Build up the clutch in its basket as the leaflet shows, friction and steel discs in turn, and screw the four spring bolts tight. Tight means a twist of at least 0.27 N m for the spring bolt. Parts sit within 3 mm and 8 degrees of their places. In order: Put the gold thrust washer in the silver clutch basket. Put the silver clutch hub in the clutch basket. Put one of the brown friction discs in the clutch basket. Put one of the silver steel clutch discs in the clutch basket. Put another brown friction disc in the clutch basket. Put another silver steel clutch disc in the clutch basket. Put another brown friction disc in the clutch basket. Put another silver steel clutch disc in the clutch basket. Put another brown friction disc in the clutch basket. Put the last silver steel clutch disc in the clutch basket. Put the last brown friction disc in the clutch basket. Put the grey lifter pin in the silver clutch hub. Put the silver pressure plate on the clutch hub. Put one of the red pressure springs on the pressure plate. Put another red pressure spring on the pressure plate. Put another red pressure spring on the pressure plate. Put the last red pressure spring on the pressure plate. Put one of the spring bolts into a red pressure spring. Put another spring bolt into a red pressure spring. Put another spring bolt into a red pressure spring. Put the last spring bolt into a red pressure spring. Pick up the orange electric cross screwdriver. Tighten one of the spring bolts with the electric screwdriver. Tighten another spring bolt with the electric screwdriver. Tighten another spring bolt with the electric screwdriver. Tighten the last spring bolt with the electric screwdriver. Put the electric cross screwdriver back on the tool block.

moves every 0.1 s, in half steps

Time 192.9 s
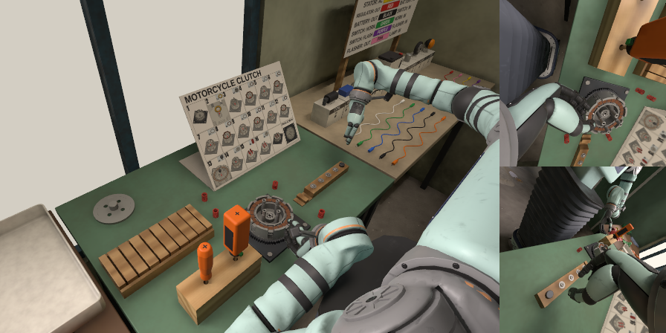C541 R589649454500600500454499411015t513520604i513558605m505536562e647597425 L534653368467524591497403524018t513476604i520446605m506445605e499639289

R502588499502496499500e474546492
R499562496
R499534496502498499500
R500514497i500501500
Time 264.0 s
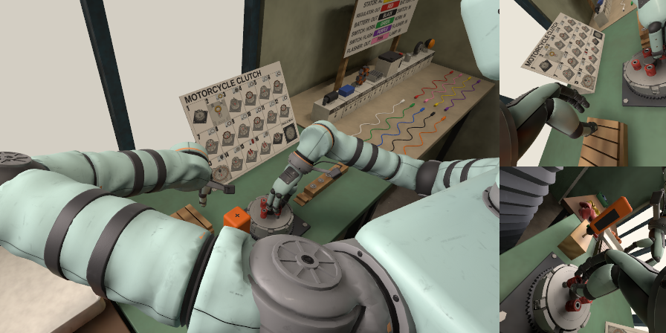C541 R529657389494600504422498438009t513528604i520552605m505548605e618628388 L482644383500600500498500400028t513481604i520441606m506441605e443567306

R501498498
hold
hold
R501502498t500507498i499496499m500496498
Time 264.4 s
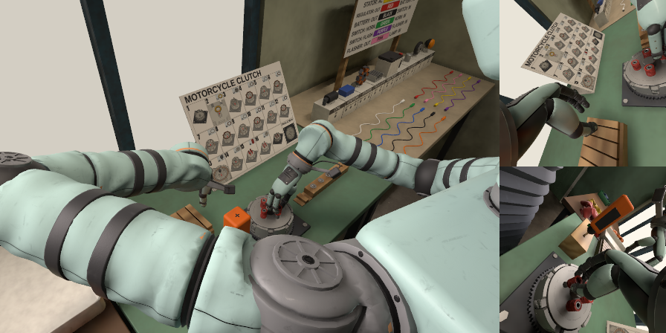C541 R529657389495600504422499438009t513528604i520552605m505548605e617627388 L482644383500600500498500400028t513481604i520441606m506441605e443567306

R501506498t500502499i500499499m500499499
R501508498t500499500i500501500m500501500
R502508497t500499500
Rt500499500i500502500m500502500
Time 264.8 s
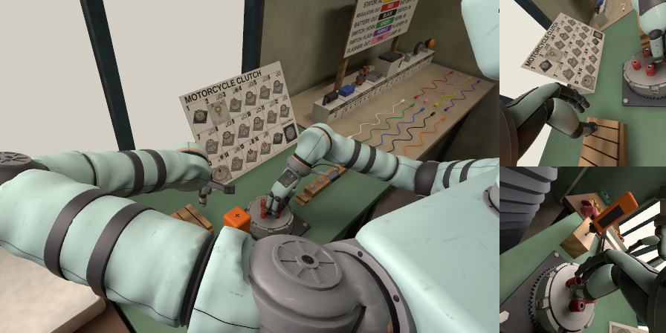C541 R529659388495600504422499438012t513526605i520553605m505549605e617628387 L482644383500600500498500400028t513481604i520441606m506441605e443567306

R503500500t500498500i500503500m500503500
Rt500494500i500506500m500508500
Rt500493500i500507500m500510500
R501496498i500504500
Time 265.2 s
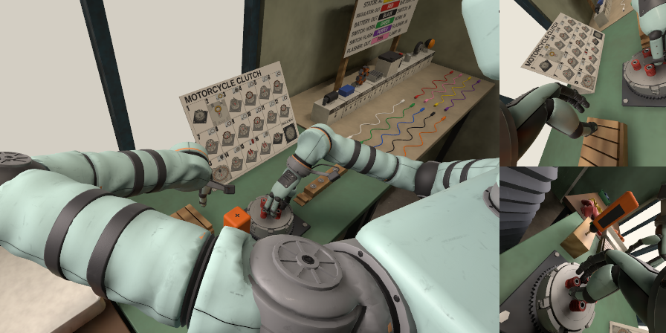C541 R529659388495600504422498438025t513521605i520559605m505557605e617628387 L482644383500600500498500400028t513481604i520441606m506441605e443567306

Rm500504500
R501494498
R501482498
R503466500
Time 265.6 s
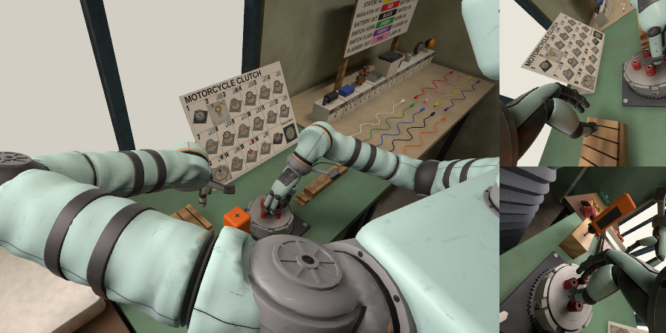C541 R529657388495600504422499438028t513519604i520560605m505560605e617628388 L482644383500600500498500400028t513481604i520441606m506441605e443567306

R503454500
R501450498
R502468497498498499500
hold
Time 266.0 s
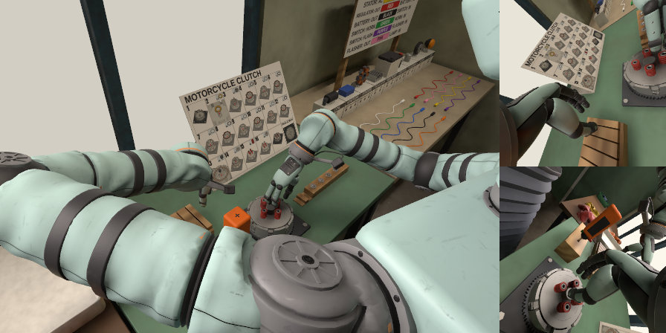C541 R529649388495600504422499437028t513519604i520560605m505560605e616624391 L482644383500600500498500400028t513481604i520441606m506441605e443567306

R503498500500500500500
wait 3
Rt500499500i500501501
R501496498t500493501i499509502m499492495
Rt500483501i497519501m499484482
Rt500475500i496524499m499478467
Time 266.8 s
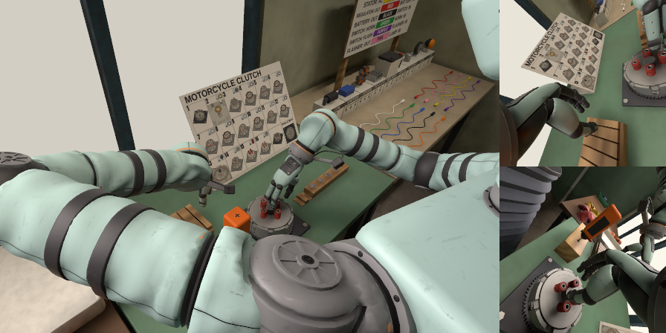C541 R529649388495600504422499437035t513513605i520568607m505551599e616624391 L482644383500600500498500400028t513481604i520441606m506441605e443567306

Rt500477498i495521497m500484467
Ri495512497m501493478
Rt500493498
Rm501500495
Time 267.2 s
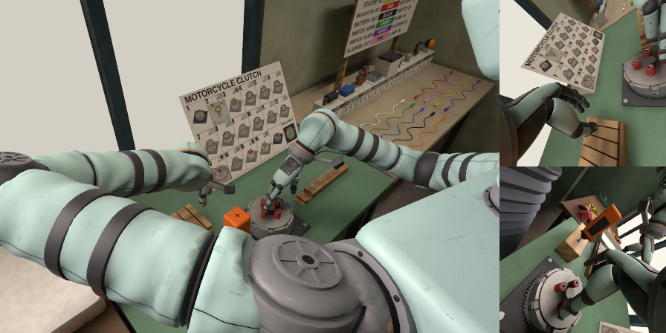C541 R529649388495600504422499437059t513491604i514588604m505536567e616624391 L482644383500600500498500400028t513481604i520441606m506441605e443567306

Rm500500496
hold
R503498500t500501500i499497501
R513500512500508500500t500506501i499489497
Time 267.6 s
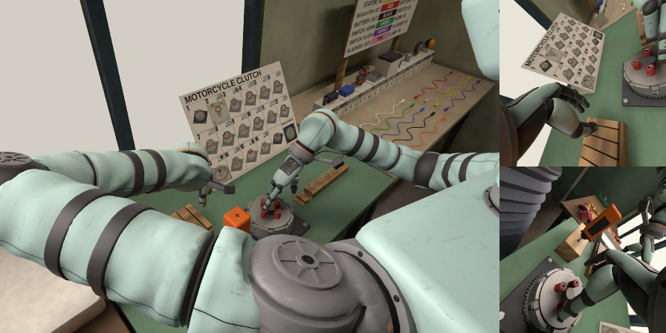C541 R529649388495600504422499437060t513490603i513588604m505536563e617624391 L482644383500600500498500400028t513481604i520441606m506441605e443567306

R528500533498520499500t500510499i499483489
R546502553498532499500t500512495i500485487
R559506568497544498500t500513488i501489490
R565508577497548498500t500511488i501490496
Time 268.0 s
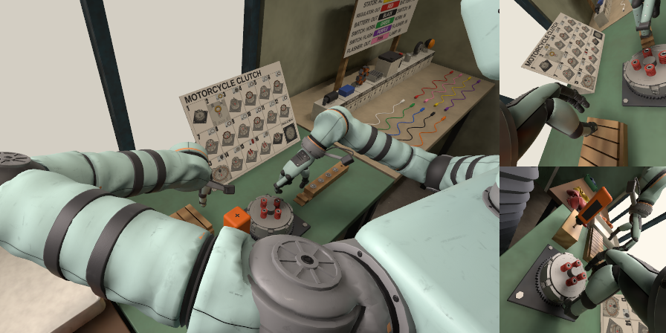C541 R538650400497600503409499458037t513504599i513569592m505536563e626626390 L482644383500600500498500400028t513481604i520441606m506441605e443567306

R567512578498548499500t500511491i501490499e550514482
R562524575498546499500t501511496i501495500e542518476
R558542570497544498500t501510498i500495500
R553558563498540496500t501504499
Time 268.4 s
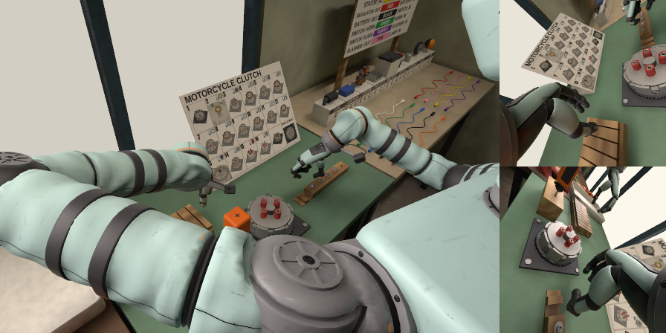C541 R552656417499600501400499492019t514516591i514560592m505536563e636629385 L483644383500600500498500400028t513481604i520441606m506441605e443567306

R549568555500536497500i500498500
R537556541501526498500i500499500
R521534522500516500500t500502500
R509516511500508500500t499500500i501498499
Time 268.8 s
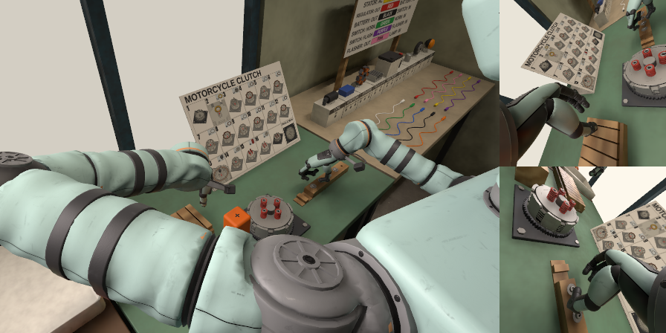C541 R560669426500600499401500513017t514518590i514558592m505536563e638633380 L483644383500600500498500400028t513481604i520441606m506441605e443567306

R505508504501504498500t500500501i500499500
Rt500500501
R501498498t500503499i500498499m500500499
Rt501503500i500501500m500501500
Rt500502500
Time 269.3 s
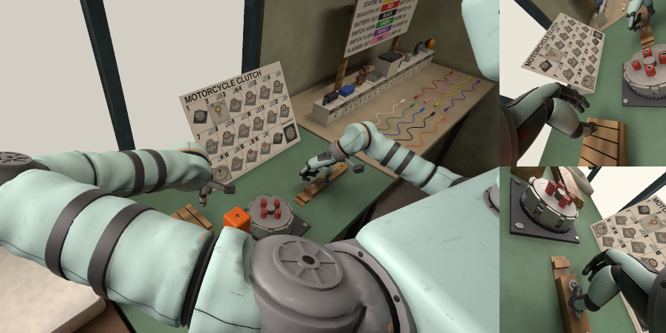C541 R560670427501600500401501514014t514521590i514557591m505537562e638633379 L483644383500600500498500400028t513481604i520441606m506441605e443567306

hold
hold
R502500501
R502504504
R503508502
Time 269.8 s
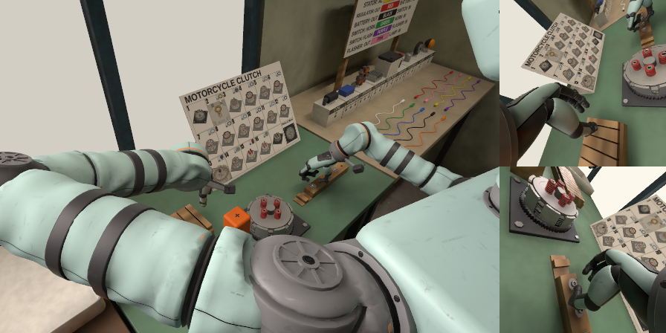C541 R560671428501600500401501514014t514521591i514558591m505537563e638633380 L483644383500600500498500400028t513481604i520441606m506441605e443567306

R503512500
R501514498502500501500
R501516498
R501514498
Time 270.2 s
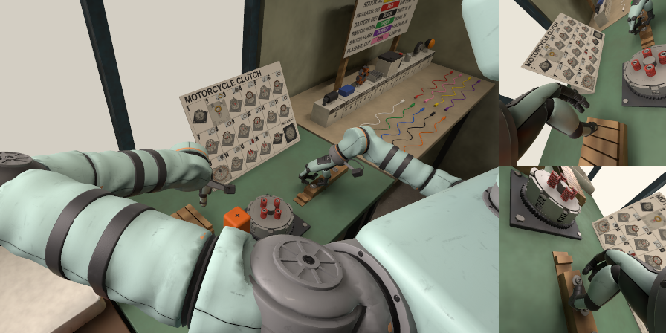C541 R561674428500600500401500514014t514521591i514558591m505537563e638634378 L483644383500600500498500400028t513481604i520441606m506441605e443567306

R500510497
hold
hold
hold
Rt501505500i501495500
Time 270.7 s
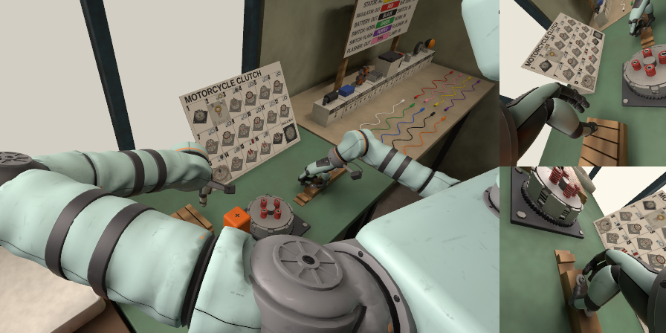C541 R560676428500600500401500514014t514521591i514558591m505537563e637635378 L482644383500600500498500400028t513481604i520441606m506441605e443567306

hold
Ri500495500
Rt500498499i499500500
Rt500500498i500499499m500500499
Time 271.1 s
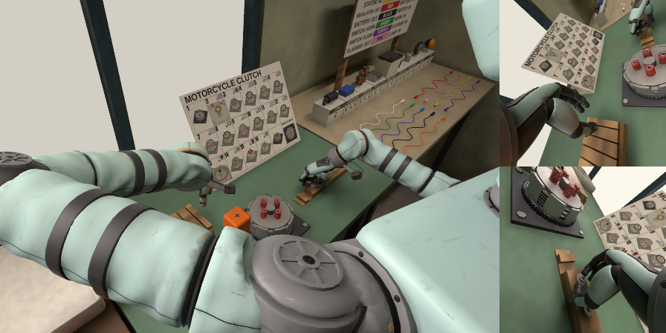C541 R561676428500600500401500514009t515524591i515554592m505537563e637635378 L483644383500600500498500400028t513481604i520441606m506441605e443567306

Rt500503498i501496498m500500497
Rt500506498i501494498
Rm500500497
Rt501506498i501495498m500500497
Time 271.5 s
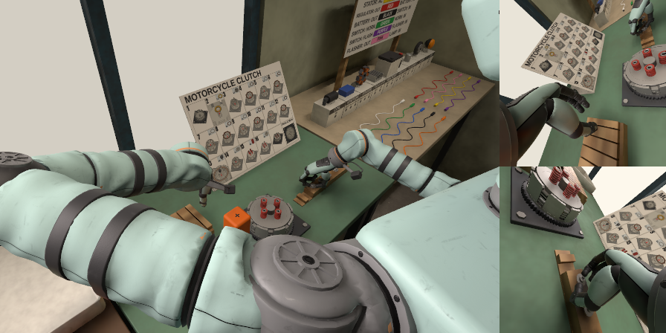C541 R560676428500600500401500514007t514525590i515552591m505537560e637635378 L482644383500600500498500400028t513481604i520441606m506441605e443567306

hold
Rm500500497
hold
R501498498
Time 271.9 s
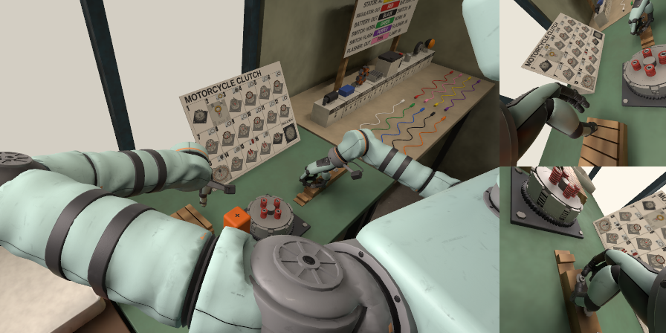C541 R560676428500600500401500514007t515525590i516552590m505537556e637635378 L483644383500600500498500400028t513481604i520441606m506441605e443567306

R504492498m500500498
R504482498t501504499i500497500m500500498
R495472494500498500500t500502500i500498500
R485464487500492500500
